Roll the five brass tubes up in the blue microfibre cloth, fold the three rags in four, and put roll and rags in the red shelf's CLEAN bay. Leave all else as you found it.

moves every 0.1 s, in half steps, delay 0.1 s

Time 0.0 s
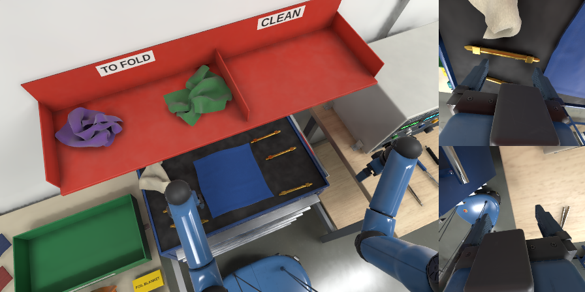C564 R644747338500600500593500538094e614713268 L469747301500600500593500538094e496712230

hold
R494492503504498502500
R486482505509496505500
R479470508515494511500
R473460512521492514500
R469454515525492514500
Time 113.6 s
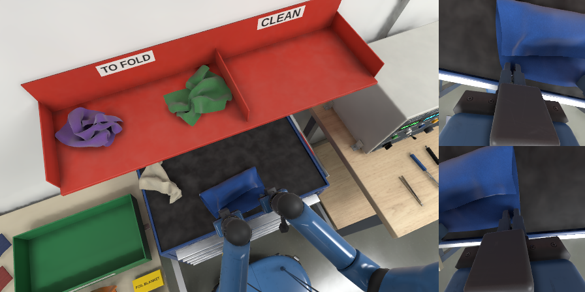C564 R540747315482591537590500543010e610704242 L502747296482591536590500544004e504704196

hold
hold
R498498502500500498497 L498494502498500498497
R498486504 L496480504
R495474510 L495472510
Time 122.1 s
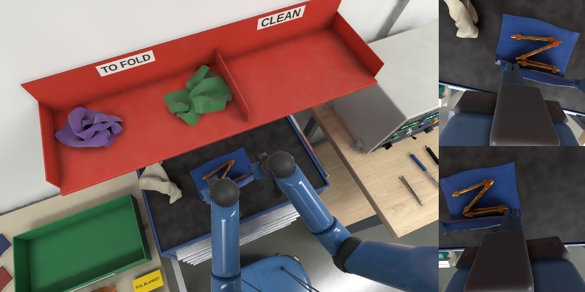C564 R531725336483593533589500546003e591702262 L493725316482593532588500548003e505702223

hold
hold
hold
hold
hold
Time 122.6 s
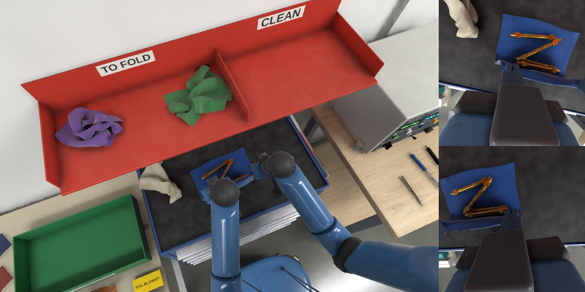C564 R531725336483593533589500546003e591702262 L493725316482593532588500548003e505702223

hold
hold
hold
R498496504 L498496502502502500500
R499492506502500500500 L497492506504502502500
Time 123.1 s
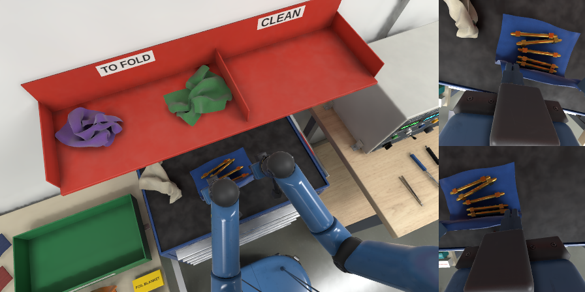C564 R531725336483593533589500546003e591702262 L493725316482593533588500547003e505702223

R497488508504500502500 L495488509504500502500
R495486510506500503500 L495486512504500504500
R495486512506500501500 L495486512504500504500
R495486512504500502500 L495484512506500501500
R495484512504500504500 L493484515506500501500
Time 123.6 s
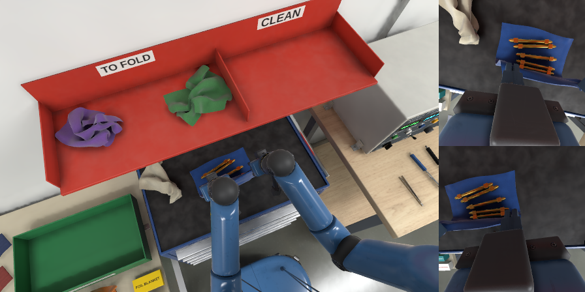C564 R530721339481591537589500546003e590701263 L491722319481591537588500547003e505702224

R495486512506500503500 L493484515504500504500
R497488510 L495488510504500504500
R499492506502500500500 L499492506
R498496502502500500500 L498494502
hold
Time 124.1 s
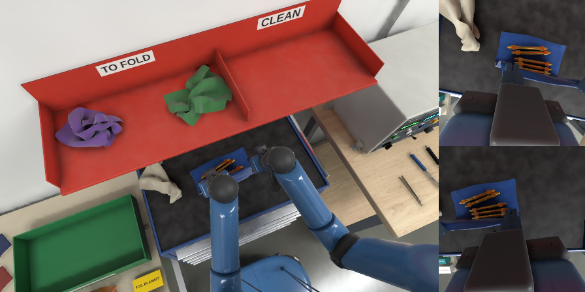C564 R529719342480589540589500546003e589701264 L490719322479589540589500547003e505702226

R500498500
hold
hold
hold
hold
R505506488 L505506490
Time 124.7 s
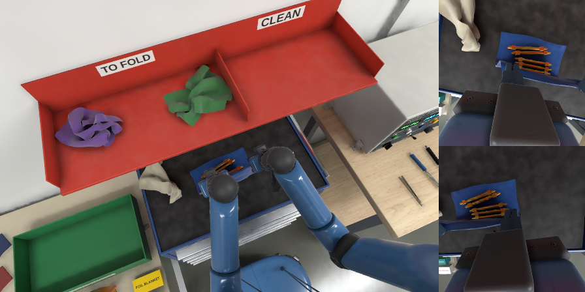C564 R529718342480589541589500546003e589701264 L490719322479589540589500547003e505702226

R510514475 L510514477
R515522465498502500500 L515520467
R518526458 L519526460498502500500
R518532456498502500500 L518530458498502498500
R516536458498502498500 L517534460498502498500
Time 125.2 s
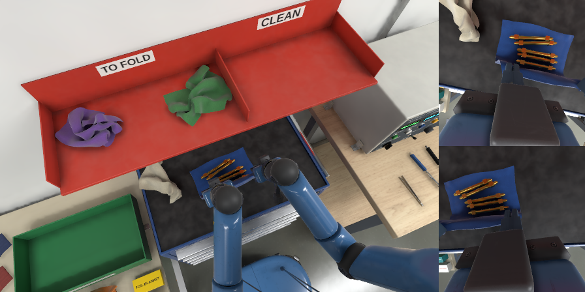C564 R533724333480590540590500544003e594703258 L494724314479590539589500546003e505703219

R515540463498502498500 L515540465
R515540465498502500500 L515542467498502498500
R515540465 L515542465
R515542467498500500500 L515542465
R513544467 L515542467
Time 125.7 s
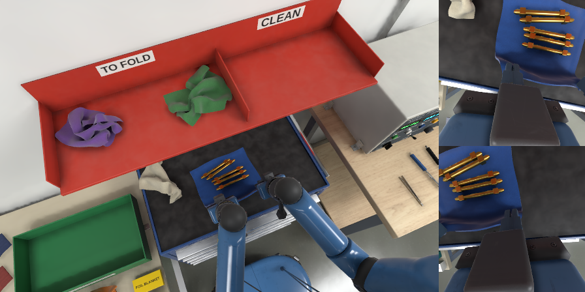C564 R537735323481590539590500543003e603704248 L498735304481590538589500545003e505704206

R511542469 L513542471
R510534473 L512536477
R508526481 L509526483
R505514491 L503512490
R502504498
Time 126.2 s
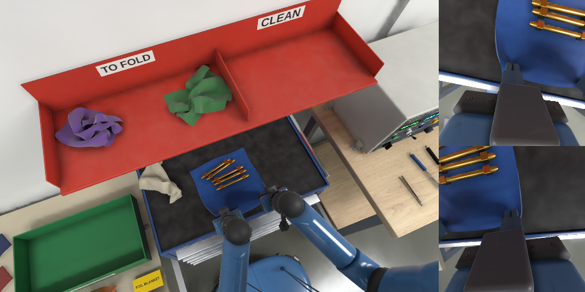C564 R540745316481591538590501543003e610704242 L501745297481590538589500545003e504704196

L500500500
hold
R500500500500500498521 L500500500500500500521
hold
hold
hold
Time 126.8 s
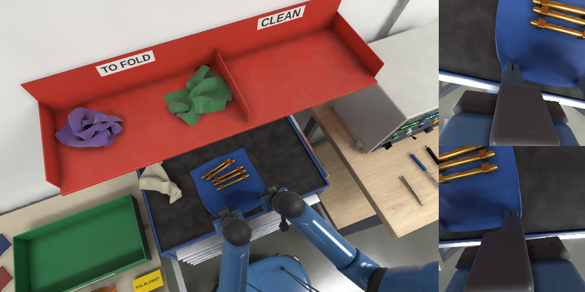C564 R540745316482591538590500543010e610704242 L501745297481590538590500545003e504704196

R500498500
hold
hold
hold
R502494502498498498506 L498492502496508500536
R505488506498494496500 L498486504492516503500
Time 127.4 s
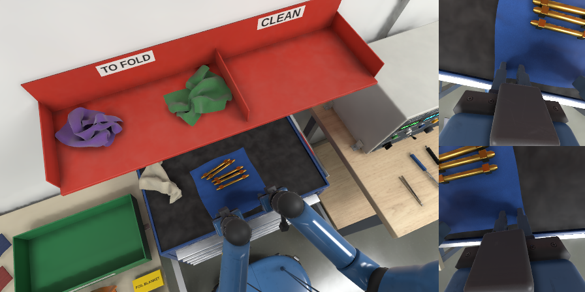C564 R540745316482591538590500543024e610704242 L501745297482591538590500544031e504704196

R509480509495490492500 L497480506490520503500
R511478513493488489500 L495478509488524503500
R511480513495486488500 L495480510488528503500
R513484513495482490500 L497486514488530503500
R515490513497476490500 L502492520488528503500
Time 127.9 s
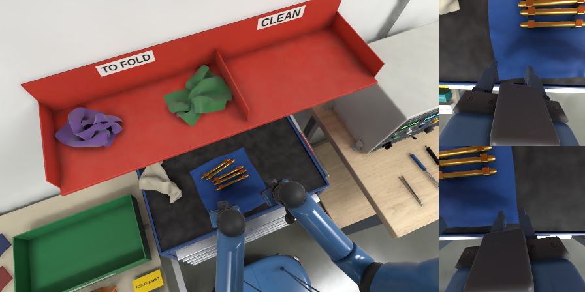C564 R543739319486594532584495553030e606704245 L500739299487594532597506522060e505704202

R515494513497472490500 L504496522490528503500
R515498511497470492500 L504498526492530501500
R515498513497470492500 L504500526492530501500
R515498513497470492500 L504500526492528503500
R515498513499470492500 L502500526490528503500
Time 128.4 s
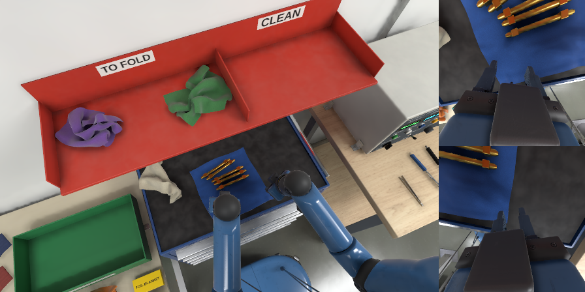C564 R547738323486596525566490575030e604704248 L501739306494596527599508493060e505704212

R515498511499470492500 L502500526490528503500
R515498511497470492500 L504500524492528503500
R517498513497472490500 L504500524492530503500
R517498513497472490500 L504500526492530501500
R515498513497470492500 L502500526492528501500
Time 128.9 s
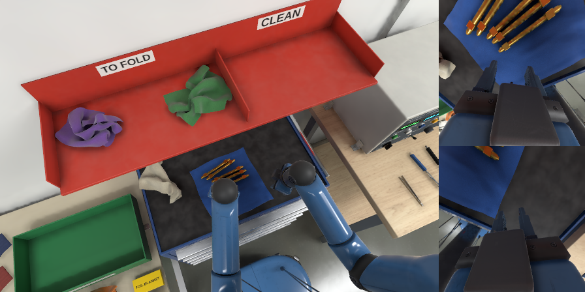C564 R551738326487597519541488590030e602704251 L502739313498598520593509464060e505702223

R515498513497470492500 L502500524492528503500
R515498513499470492500 L502500524492530503500
R517498511499470492500 L502500524492530503500
R517498511497470492500 L502500526492528503500
R517496513497470490500 L504500526492528503500
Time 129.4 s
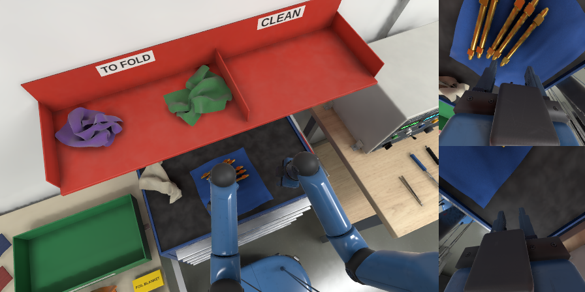C564 R556737329489598514512487599030e600704255 L502739320500599512579507439060e504699234

R515496513497470490500 L504498524492528501500
R515498513497470492500 L502498524490528501500
R517498513499472492500 L500500524490530503500
R517498511499472492500 L502500524492528503500
R513498509497476494500 L504500520494522503500
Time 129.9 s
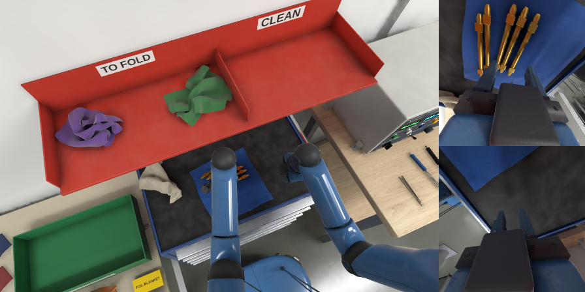C564 R560737333494599509482490598030e598703259 L503740327501600503559502419060e504695246

R511498507497482494500 L501498514496516500500
R506498503 L501498508498510500500
hold
hold
hold
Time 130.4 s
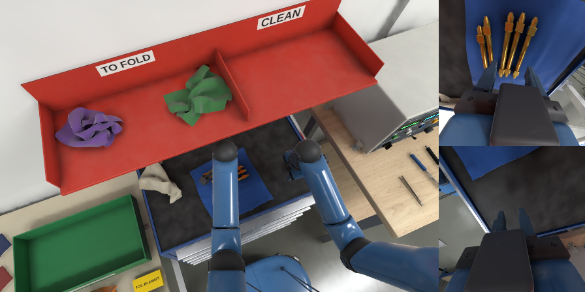C564 R562737334497600507471492595030e597702262 L503740330500600500550500413060e504692251

R500500500
L500500500500500500512
L506504501500502500500
L512508505500504500500
L519514508502506500500
L521518508502508500500
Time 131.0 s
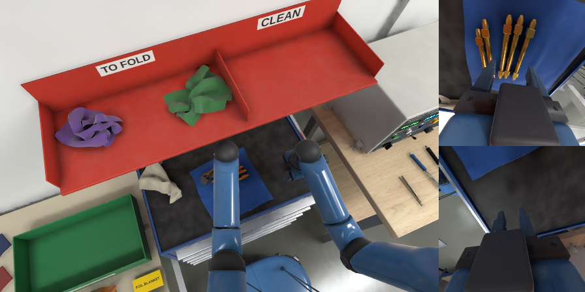C564 R562737334497600508471492595030e597702262 L505741330500600500548500412072e505692251

L516522505
L512524503
L508522501
L504516500
L500508500500500500500
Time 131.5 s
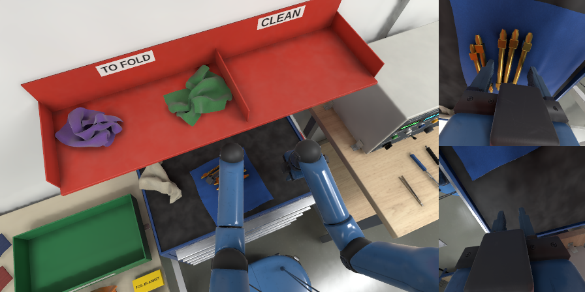C564 R562737334497600508471492595030e597702262 L509747332500600500545500411072e506691252

hold
hold
L500500498
hold
hold
L500500500500500500495
hold
L500498500500500500495
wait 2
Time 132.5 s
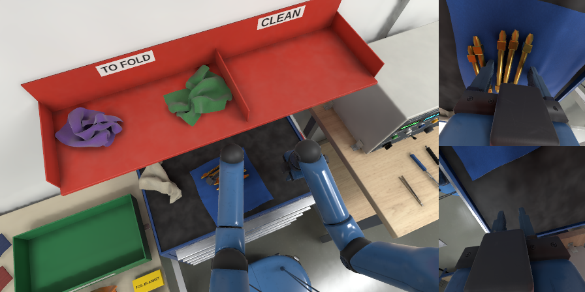C564 R562737334497600508471492595030e597702262 L509748332500600500545500411072e506691252

hold
L500500500500500500495
hold
hold
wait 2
L502500500500500500495
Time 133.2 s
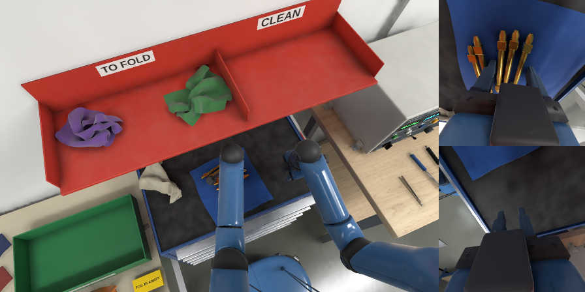C564 R562737334497600508471492595030e597702262 L509748332500600500545500411062e506691252

hold
L500500500500500500495
hold
L500498498500500500495
hold
